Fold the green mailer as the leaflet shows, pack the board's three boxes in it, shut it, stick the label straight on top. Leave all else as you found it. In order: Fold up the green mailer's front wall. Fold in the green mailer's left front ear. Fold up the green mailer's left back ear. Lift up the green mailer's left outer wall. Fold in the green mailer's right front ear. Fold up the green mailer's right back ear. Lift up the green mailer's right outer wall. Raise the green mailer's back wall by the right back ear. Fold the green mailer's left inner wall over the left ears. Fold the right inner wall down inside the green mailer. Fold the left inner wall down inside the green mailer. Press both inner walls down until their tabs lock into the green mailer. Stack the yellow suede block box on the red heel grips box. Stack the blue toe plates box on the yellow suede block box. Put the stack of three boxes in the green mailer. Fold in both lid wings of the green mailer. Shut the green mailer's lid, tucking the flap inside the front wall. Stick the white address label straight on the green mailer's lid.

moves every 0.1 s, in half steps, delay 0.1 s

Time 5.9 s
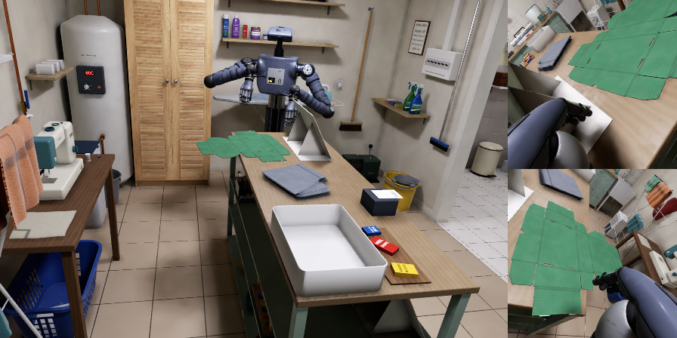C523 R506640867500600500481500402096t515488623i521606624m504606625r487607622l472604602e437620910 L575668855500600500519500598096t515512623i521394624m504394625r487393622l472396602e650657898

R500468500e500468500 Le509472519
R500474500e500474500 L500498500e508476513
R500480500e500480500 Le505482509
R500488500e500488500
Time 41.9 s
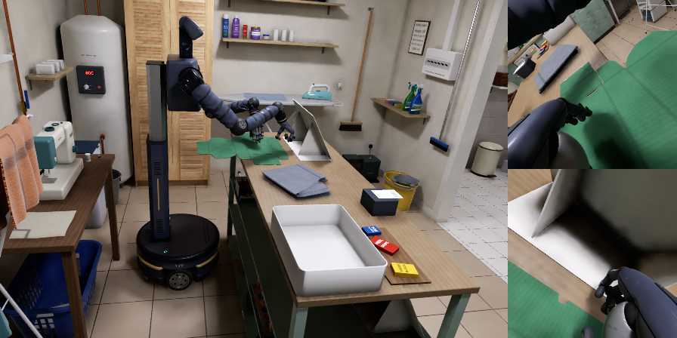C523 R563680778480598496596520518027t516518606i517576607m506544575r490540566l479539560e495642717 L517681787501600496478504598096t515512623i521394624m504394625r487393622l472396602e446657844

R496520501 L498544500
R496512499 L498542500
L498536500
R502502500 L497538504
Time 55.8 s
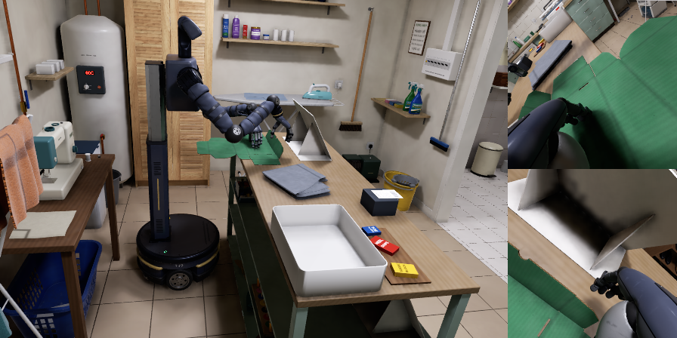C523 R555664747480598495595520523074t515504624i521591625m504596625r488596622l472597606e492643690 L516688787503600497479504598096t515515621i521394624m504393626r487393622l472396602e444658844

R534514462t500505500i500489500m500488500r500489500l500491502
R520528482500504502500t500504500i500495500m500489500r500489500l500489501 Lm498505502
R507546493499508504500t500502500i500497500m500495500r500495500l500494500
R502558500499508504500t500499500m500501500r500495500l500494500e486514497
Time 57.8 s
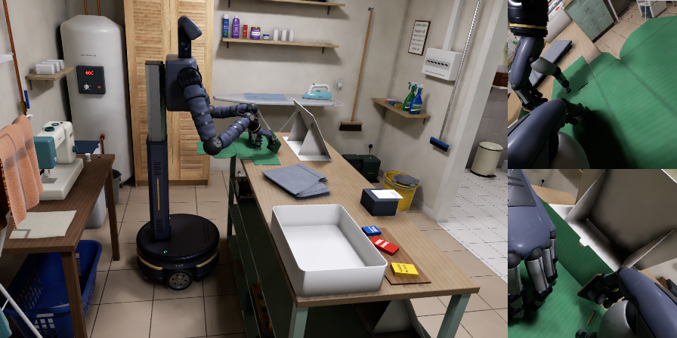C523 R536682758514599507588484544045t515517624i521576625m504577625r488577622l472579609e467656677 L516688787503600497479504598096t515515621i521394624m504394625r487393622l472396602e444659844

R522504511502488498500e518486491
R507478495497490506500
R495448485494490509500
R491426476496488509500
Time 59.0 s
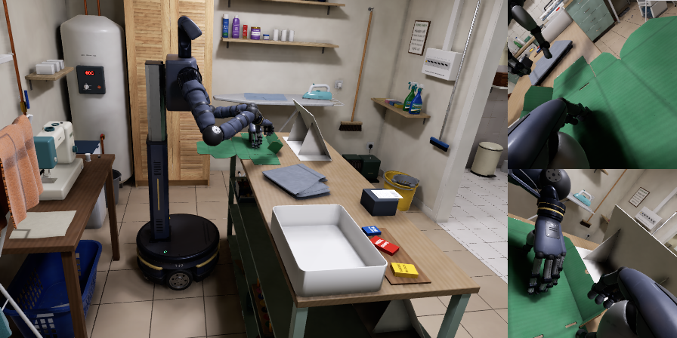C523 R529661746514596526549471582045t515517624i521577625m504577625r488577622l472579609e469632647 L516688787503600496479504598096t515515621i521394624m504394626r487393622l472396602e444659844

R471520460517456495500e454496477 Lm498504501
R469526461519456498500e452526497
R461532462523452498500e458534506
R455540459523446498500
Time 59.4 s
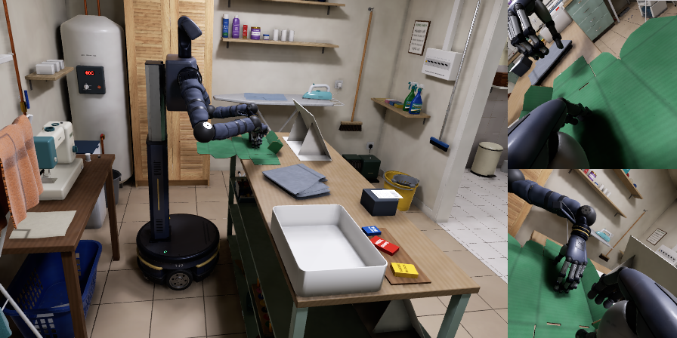C523 R520664737508591542519458588045t515517624i521577625m504577625r488577622l472579609e459628640 L516688787503600497479504598096t515515621i521394624m504393625r487393622l472396602e444658844

R458538463523450498500
R470528474518462500500
R485520485510476502500
R497510495 Lm498505502
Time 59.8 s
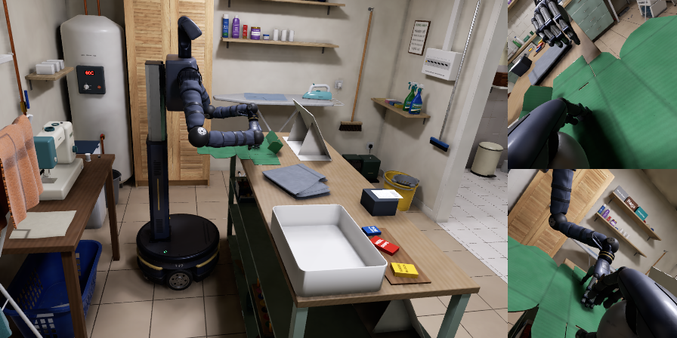C523 R510670730493582556489443582045t515517624i521577625m504577625r488577622l472579609e454635643 L516688787503600497479504598096t515515621i521394624m504393625r487393622l472396602e444659844

R504506501
hold
hold
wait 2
R508504502500500500500
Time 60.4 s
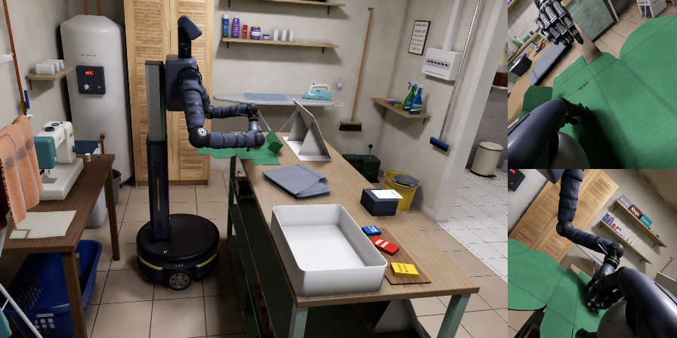C523 R509671729490582557485442580045t515517624i521577625m504577625r488577622l472579609e455636644 L516688787503600497479504598096t515515621i521394624m504393625r487393622l472396602e444659844

hold
Lm499505503
hold
hold
hold
hold
hold
Lm498505502
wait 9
R506524501
R506544499
R506552499
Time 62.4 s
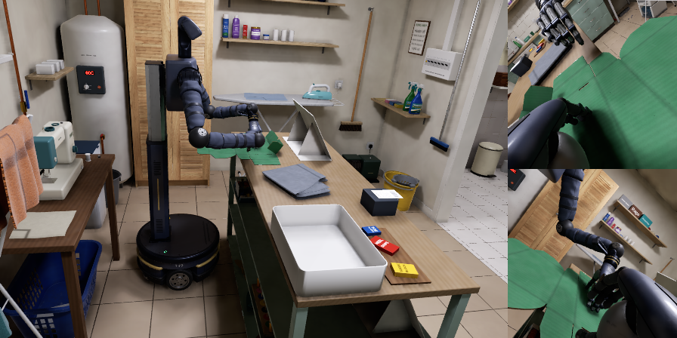C523 R509672729491582557485442580045t515517624i521577625m504577625r488577622l472579609e455636644 L516688787503600497479504598096t515515621i521394624m504393625r487393622l472396602e444659844

R506552499
R505548505
R506542511 Lm498505501
R505528517
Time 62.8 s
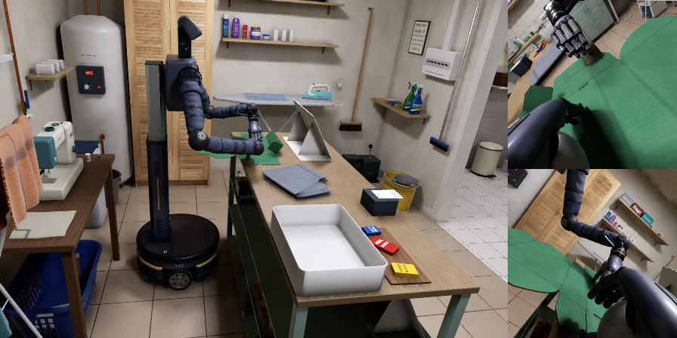C523 R509683729490582557485442580045t515517624i521577625m504577625r488577622l472579609e454641648 L516688787503600497479504598096t515515621i521394624m504393625r487393622l472396602e444659844

R504514519
R502510521
R502508521t500494501
R503504517500500502500 Lm499506503
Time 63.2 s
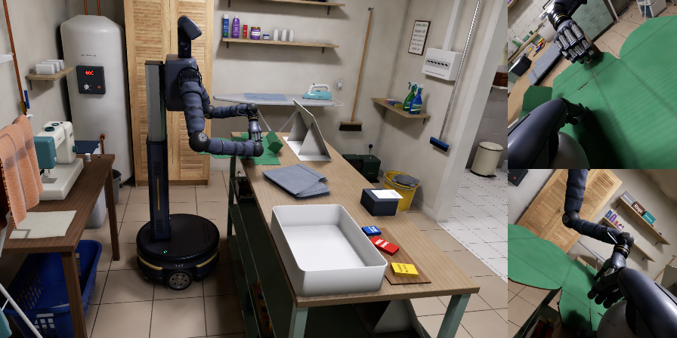C523 R508685732491582557485443581042t516520623i521577625m504577625r488577622l472579609e454643650 L516688787503600497479503598096t515515621i521394624m504393624r487393622l472396602e444658844

R504498513t499496501
R504490511t499498501e502492492 Lm499505503
R504478509
R504470511t500503500
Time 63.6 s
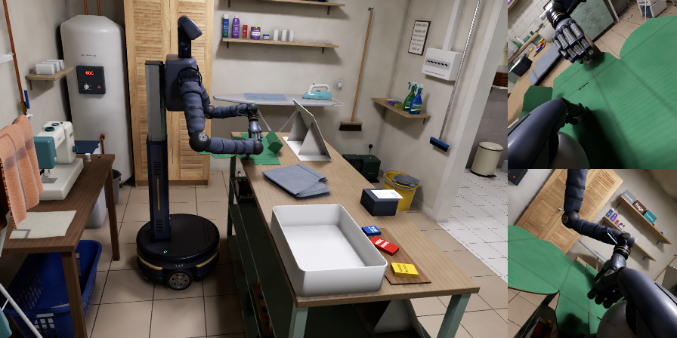C523 R508683734491582556485443581050t515512625i521577625m504577625r488577622l472579609e455642649 L516688787503600497479504598096t515515621i521394624m504394625r487393622l472396602e444659844

R504466513t500505500
R504468519t500507500
R503470525t501508500
R502472529t500510500
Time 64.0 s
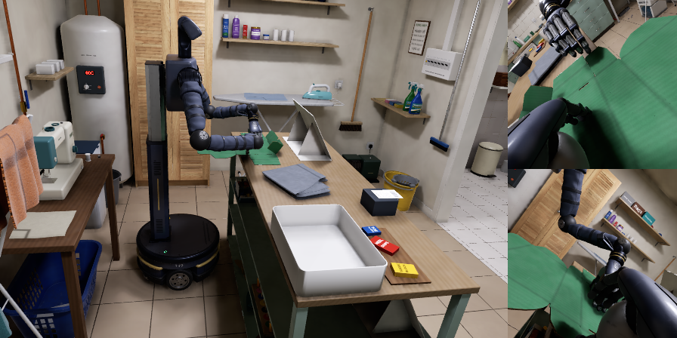C523 R508676736491582556486443581052t515510625i521577625m504577625r488577622l472579609e456640647 L516688787503600497479504598096t515515621i521394624m504394625r487393622l472396602e444659844

R500478529t500512499
R505488505t500514499
R511498476t501514499
R517522456t501504499 Lm498505503
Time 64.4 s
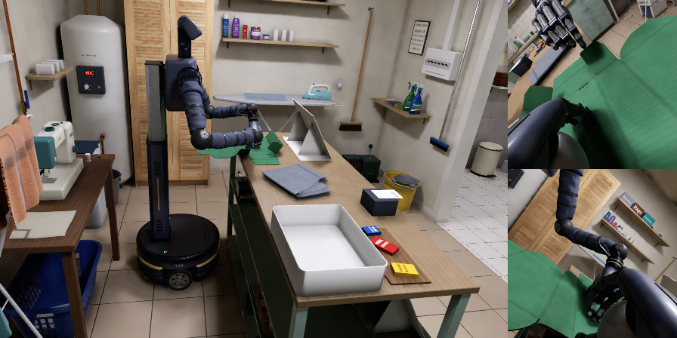C523 R507670739491582556485443581045t514517625i521577625m504577625r488577622l472579609e457638647 L516688787503600497479504598096t515515621i521394624m504394625r487393622l472396602e444659844

R515542454t500496500
R512534472
Rt500496501 Lt500493502
R508504502t500498500
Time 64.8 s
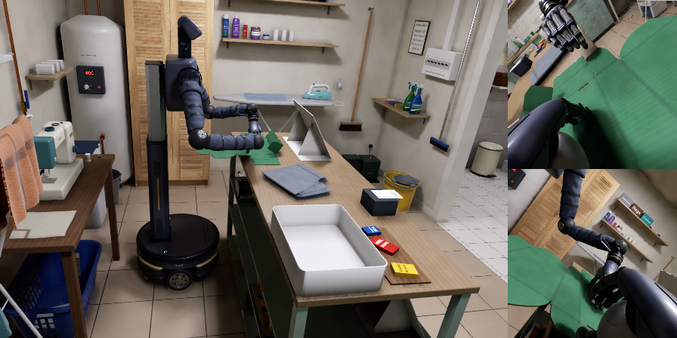C523 R508675730490582557486442580043t515519624i521577625m504577625r488577622l472579609e454638646 L516688787503600496479504598096t515515621i521394624m504394626r487393622l472396602e444659844

Rt500499500
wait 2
Lm498504502
R508502500
Lt500492502m498504501
hold
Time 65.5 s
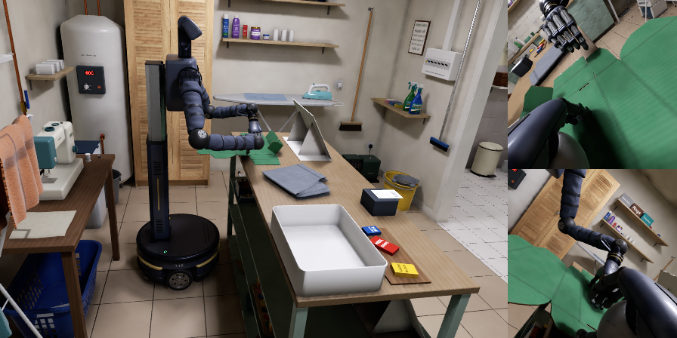C523 R508675730490582557486443581045t515517624i521577625m504577625r488577622l472579609e454638646 L516688787503600496479504598096t515515622i521394624m504394626r487393622l472396602e444659844

hold
hold
Lm499503502
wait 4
Lt499493501
hold
hold
hold
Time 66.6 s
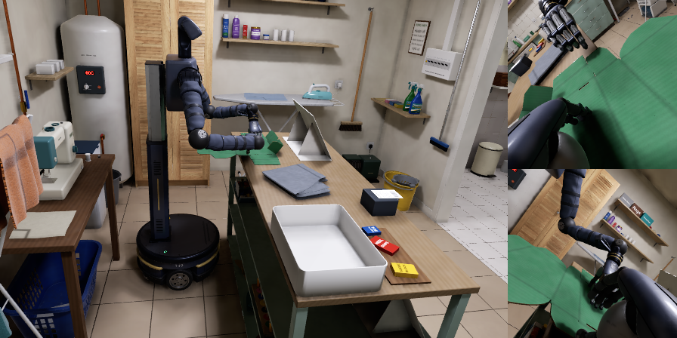C523 R508675730490582557486443581045t515517624i521577625m504577625r488577622l472579609e454638646 L516688787503600497479504598096t515515621i521394624m504393625r487393622l472396602e444659844

Lm498504503
hold
hold
Lm498504502
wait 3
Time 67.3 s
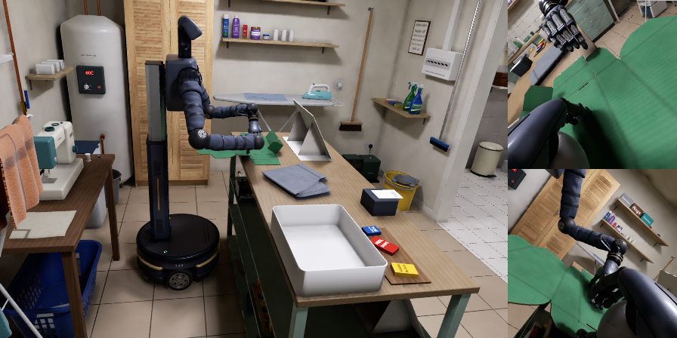C523 R508675730490582557486443581045t515517624i521577625m504577625r488577622l472579609e454638646 L516688787503600497479504598096t515515621i521394624m504393625r487393622l472396602e444659844

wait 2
R509528496
R510552492
R507554495
R506540501
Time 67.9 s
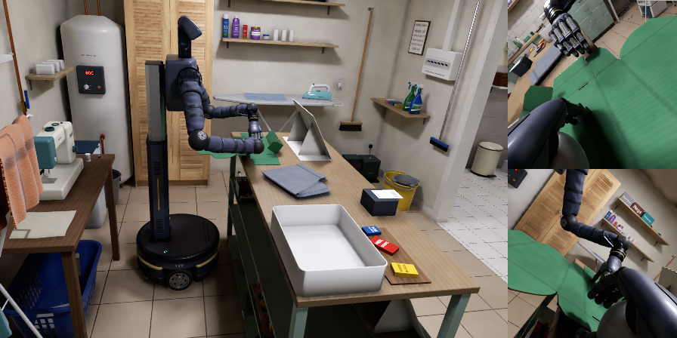C523 R509682729490582557486443581045t515517624i521577625m504577625r488577622l472579609e454640647 L516688787503600497479504598096t515515621i521394624m504393625r487393622l472396602e444659844

R504522509e503504505
R505508517
R503504527 Lm498504501
R501500535t500497501
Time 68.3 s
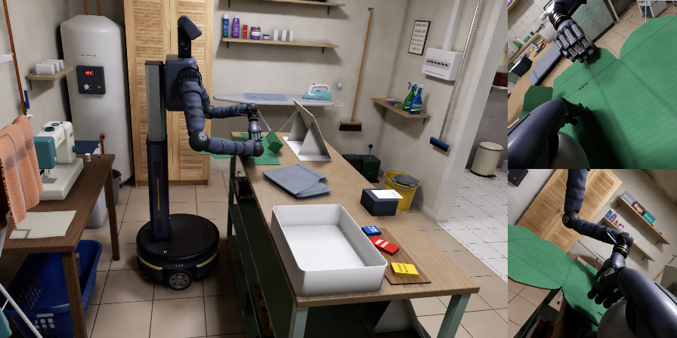C523 R508685731490582556486443581043t515519624i521577625m504577625r488577622l472579609e454642649 L516688787503600497479504598096t515515621i521394624m504393625r487393622l472396602e444659844

R500488531
R501474525t500497500
R502458531t500500499 Lm498505502
R500450543t500501500
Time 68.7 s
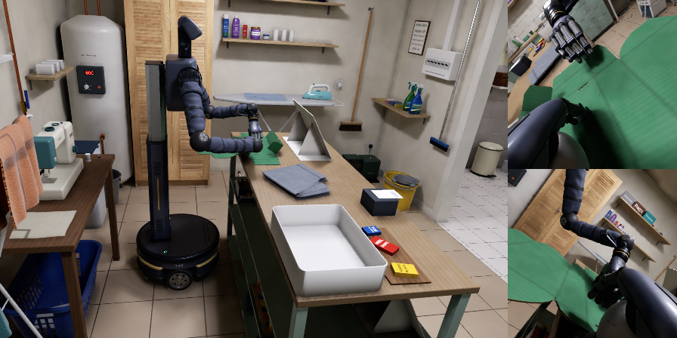C523 R507680737490582556486443581047t515515625i521577625m504577625r488577622l472579609e455642650 L516688787503600497479503598096t515515621i521394624m504393624r487393622l472396602e444659844

R497456556 Lm498505503
R497470567t500502500
R496488575t501503500
R494506574e520522532 Lt500493502
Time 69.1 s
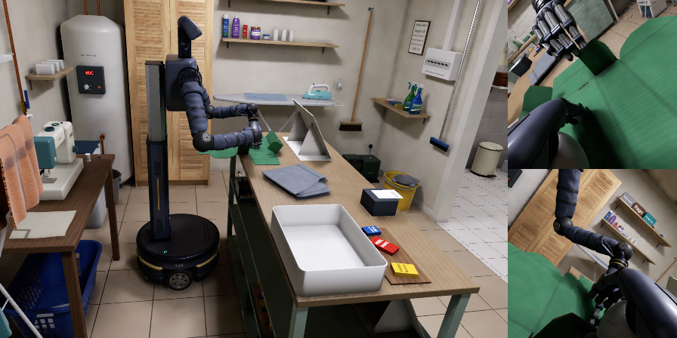C523 R505672749490582556485443581047t515515625i521577625m504577625r488577622l472579609e458643651 L516688787503600497479504598096t515515621i521394624m504393625r487393622l472396602e444659844

R495524566t500504500
R497538556
R501540539t500503499
R504532523 Lm499504502
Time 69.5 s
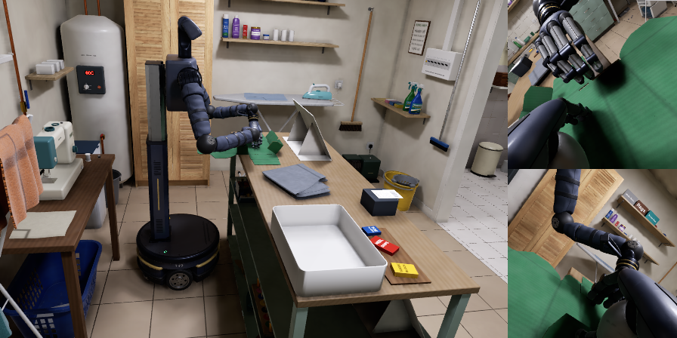C523 R503677763490582557486443581044t515518625i521577625m504577625r488577622l472579609e461648659 L516688786503600496479504598096t515516621i521394624m504394625r487393622l472396602e444659844

R506522511
R507508504 Lt500492502
R513480484t500499500
R521454465 Lm498503502
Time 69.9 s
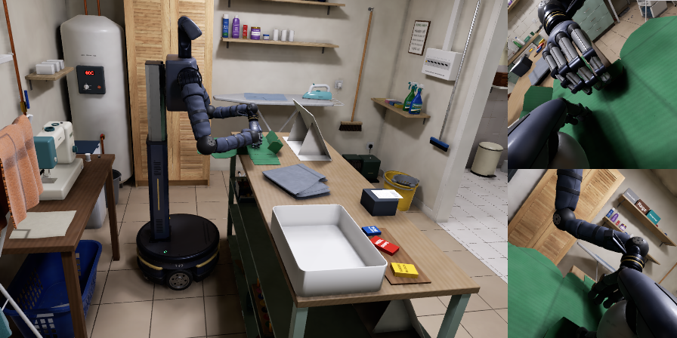C523 R503679764490582557486443581043t515519624i521577625m504577625r488577622l472579609e461651662 L516688787503600496479504598096t515515622i521394624m504394625r487393622l472396602e444659844

R519450463t500498501
R517458465
R522450449
R531444427500500500500
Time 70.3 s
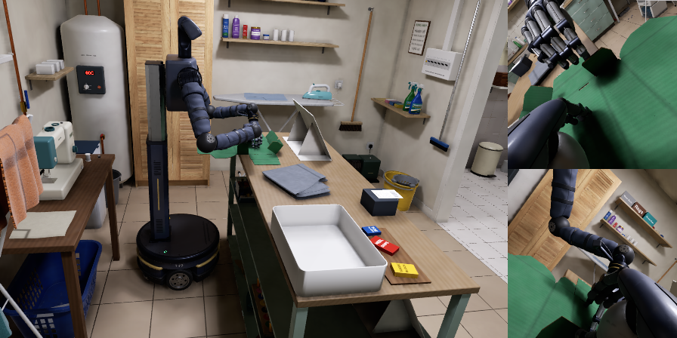C523 R505668756490582557486443581045t515517625i521577625m504577625r488577622l472579609e462645656 L516688787503600497479504598096t515515622i521394624m504394625r487393622l472396602e444659844

R546468409501500494500
R560500402502500488500e492468468
R570526402503500482500
R575540407504500480500
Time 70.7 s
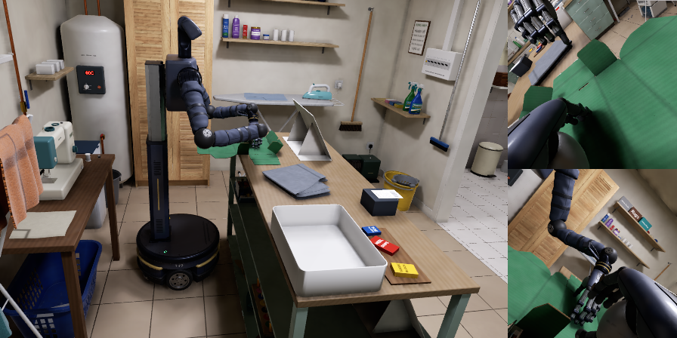C523 R515662736496582558482443580045t515517625i521577625m504577625r488577622l472579609e460637647 L516688787503600497479504598096t515515622i521394624m504394625r487393622l472396602e444659844

R574544413504500480500
R571542418502500480500
R557534436501500484500
R541526459500500490500
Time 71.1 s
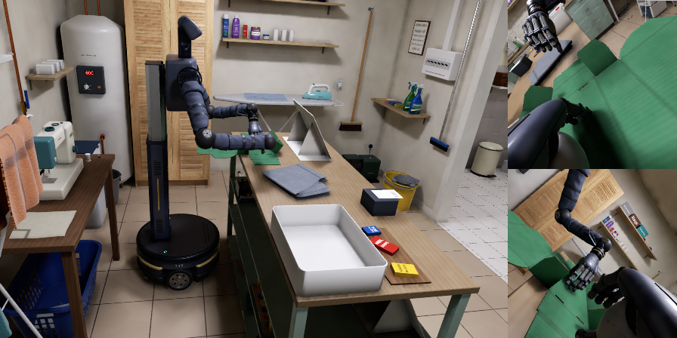C523 R529670717509579560473444578045t515517625i521577625m504577625r488577622l472579609e461638648 L516688787503600497479504598096t515515622i521394624m504394625r487393622l472396602e444659844

R524516480
hold
hold
hold
hold
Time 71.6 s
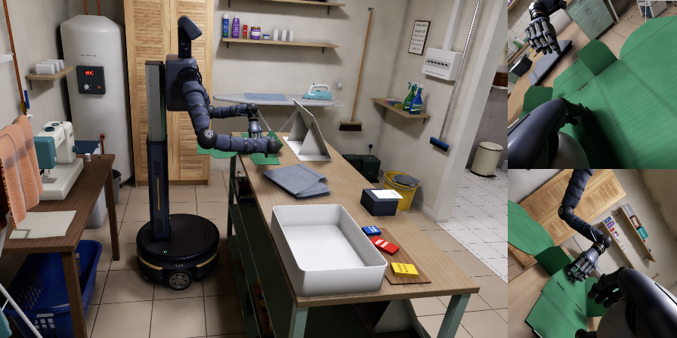C523 R533672713512579560471445578045t515517625i521577625m504577625r488577622l472579609e463638649 L516688787503600497479504598096t515515622i521394624m504394625r487393622l472396602e444659844

Lm499503502
hold
hold
hold
hold
hold
Lm498503502
Lt499493501
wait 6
Lm498504502
hold
hold
hold
hold
R508522500
R509538498e504506509
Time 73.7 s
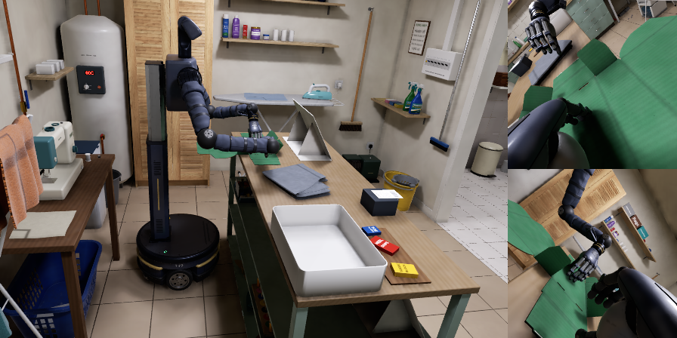C523 R533673713512579560471445578045t515517625i521577625m504577625r488577622l472579609e463638649 L516688787503600497479504598096t515515621i521394624m504393625r487393622l472396602e444659844

R509546498e506508511
R508544500e506510511
R507544505
R506540509
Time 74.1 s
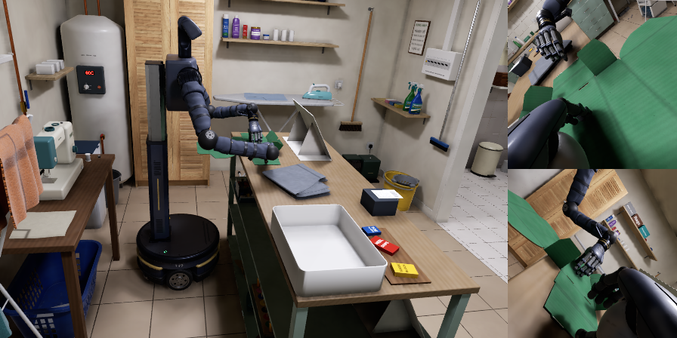C523 R533681712511579560471445578045t515517625i521577625m504577625r488577622l472579609e464640652 L516688787503600497479504598096t515515621i521394624m504393625r487393622l472396602e444658844

R503528515
R502514519
R502512523t501497500 Lt500493502
R504508521
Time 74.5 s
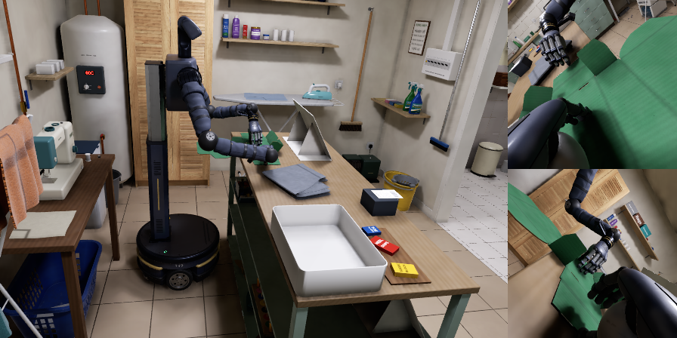C523 R532685715512579560471445578042t514520624i521577625m504577625r488577622l472579609e464642654 L516688787503600497479504598096t515515621i521394624m504393625r487393622l472396602e444658844

R504500513t502495500
R504494509
R505486507 Lm499503501
R505476507t502501500
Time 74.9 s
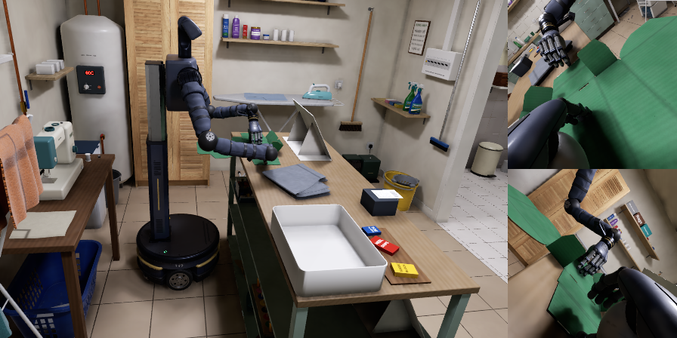C523 R532683717512579560471445578048t515514624i521577625m504577625r488577622l472579609e464643654 L516688786503600496479504598096t515515621i521394624m504394625r487393622l472396602e444659844

R504470511 Lt500492502
R505466517t501503500
R503466525t501505500
R502470529t501508500 Lm499503503
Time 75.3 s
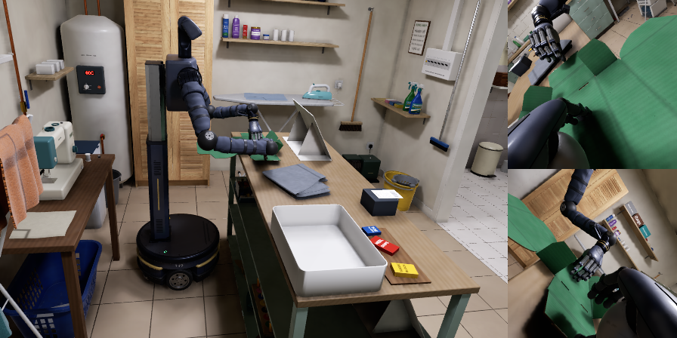C523 R532676719512579560471445579052t516510624i521577625m504577625r488577622l472579609e463641652 L516689786503600497479504598096t515515622i521394624m504394624r487393622l472396602e444659844

R500476533t500511500
R501482537t500514500
R501488539t500515500
R502496533503498505500t500517499e507502504 Lm498503502
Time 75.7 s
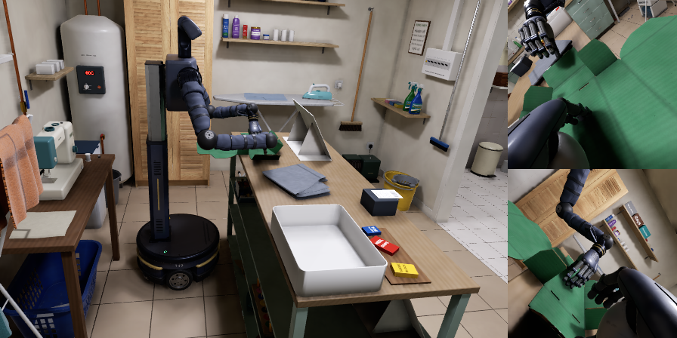C523 R531669724512580559471446579053t516509625i521577625m504577625r488577622l472579609e463640651 L516688787503600497479504598096t515515622i521394624m504394625r487393622l472396602e444659844

R507502495501498515500t500516499
R515510454499498528500t502511499
R521530433497500534500t501500500 Lm499503502
R518550438495500534500t500493501
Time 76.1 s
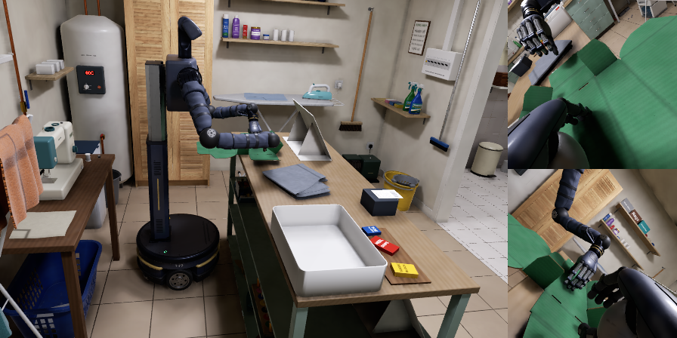C523 R531669720501582558478444580037t515525624i521577625m504577625r488577622l472579609e466638650 L516688787503600497479504598096t515515622i521394624m504393625r487393622l472396602e444659844

R513542466497500524500t500492501
hold
R506506501
R506504501498500500500
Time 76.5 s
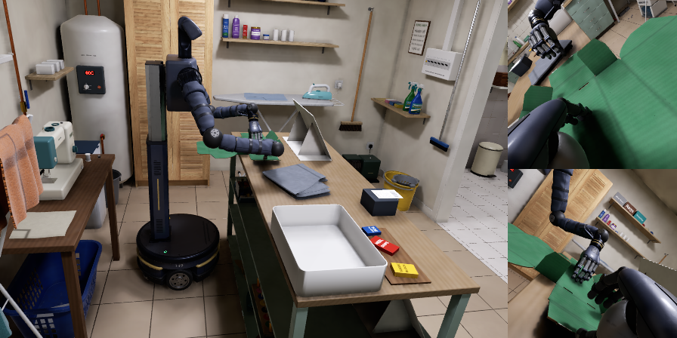C523 R532675713490582557486442580044t515518625i521577625m504577625r488577622l472579609e470638652 L516688787503600497479504598096t515515622i521394624m504393625r487393622l472396602e444659844

hold
hold
hold
hold
hold
hold
hold
Lm498503502
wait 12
Lm498504502
R506512501
R504528499
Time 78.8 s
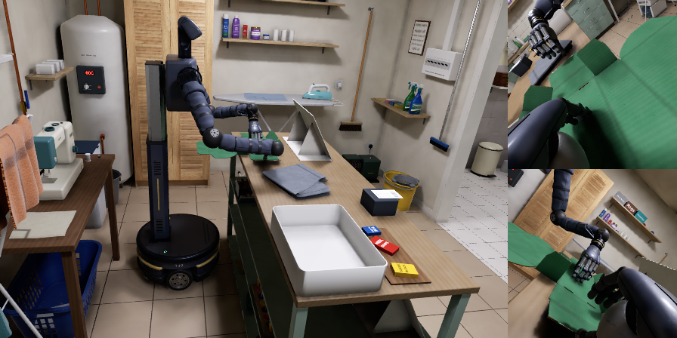C523 R532675713491582556486443581045t515517625i521577625m504577625r488577622l472579609e469638652 L516688787503600497479504598096t515515622i521394624m504393625r487393622l472396602e444659844

R502542498
R504546499
R504538503
R503520515
